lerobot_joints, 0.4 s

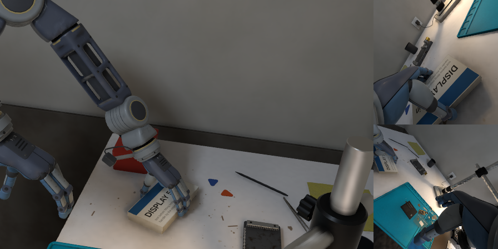R joints -20 1 6 129 -46 22 66, 587 15 232, 0 0 -100, 100 0 0, 81, tips 13 -10 103, 18 89 104, 3 90 105, -11 90 102. L joints 49 54 31 99 35 10 -89, 743 311 14, 2 0 -100, -93 36 -2, 81, tips 13 9 102, 18 -90 103, 3 -90 104, -10 -90 102. Torso joints 462. Camera 851 -536 715, -7 86 -50, 99 13 8
{"right_j1.pos": -20.3, "right_j2.pos": 1.2, "right_j3.pos": 5.8, "right_j4.pos": 129.5, "right_j5.pos": -46.5, "right_j6.pos": 21.6, "right_j7.pos": 65.7, "right_grip.pos": 100, "right_thumb_x.pos": 12.5, "right_thumb_y.pos": -10.3, "right_thumb_z.pos": 103.3, "right_index_x.pos": 17.8, "right_index_y.pos": 89.0, "right_index_z.pos": 104.3, "right_middle_x.pos": 3.3, "right_middle_y.pos": 89.6, "right_middle_z.pos": 105.3, "right_ring_x.pos": -10.6, "right_ring_y.pos": 89.9, "right_ring_z.pos": 102.2, "left_j1.pos": 48.7, "left_j2.pos": 53.6, "left_j3.pos": 31.0, "left_j4.pos": 98.6, "left_j5.pos": 35.0, "left_j6.pos": 10.4, "left_j7.pos": -89.0, "left_grip.pos": 100, "left_thumb_x.pos": 13.0, "left_thumb_y.pos": 9.1, "left_thumb_z.pos": 102.5, "left_index_x.pos": 17.6, "left_index_y.pos": -90.3, "left_index_z.pos": 103.0, "left_middle_x.pos": 3.4, "left_middle_y.pos": -90.1, "left_middle_z.pos": 103.9, "left_ring_x.pos": -10.5, "left_ring_y.pos": -89.6, "left_ring_z.pos": 102.2, "t1.pos": 462.1}

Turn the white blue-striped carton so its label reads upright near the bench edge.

{"right_j1.pos": -20.3, "right_j2.pos": 1.2, "right_j3.pos": 5.8, "right_j4.pos": 129.5, "right_j5.pos": -46.4, "right_j6.pos": 21.6, "right_j7.pos": 65.7, "right_grip.pos": 100, "right_thumb_x.pos": 12.5, "right_thumb_y.pos": -10.3, "right_thumb_z.pos": 103.3, "right_index_x.pos": 17.8, "right_index_y.pos": 89.0, "right_index_z.pos": 104.3, "right_middle_x.pos": 3.3, "right_middle_y.pos": 89.6, "right_middle_z.pos": 105.3, "right_ring_x.pos": -10.6, "right_ring_y.pos": 89.9, "right_ring_z.pos": 102.2, "left_j1.pos": 47.7, "left_j2.pos": 50.0, "left_j3.pos": 29.6, "left_j4.pos": 99.0, "left_j5.pos": 35.1, "left_j6.pos": 13.0, "left_j7.pos": -86.7, "left_grip.pos": 89, "left_thumb_x.pos": 12.9, "left_thumb_y.pos": -2.9, "left_thumb_z.pos": 104.4, "left_index_x.pos": 17.5, "left_index_y.pos": -81.2, "left_index_z.pos": 105.5, "left_middle_x.pos": 3.4, "left_middle_y.pos": -88.7, "left_middle_z.pos": 104.1, "left_ring_x.pos": -10.5, "left_ring_y.pos": -87.0, "left_ring_z.pos": 103.0, "t1.pos": 462.0}
